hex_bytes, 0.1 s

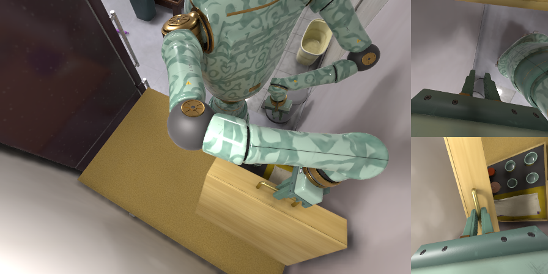R 180 519 56, -35 91 -20, 45 36 82, 10. L 341 863 458, 26 95 -15, -83 30 47, 20. Base. Camera 880, -2 93 38, 100 2 0

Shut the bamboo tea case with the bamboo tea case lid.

80290F8058228177FFFEE800800800800800800D06800800800
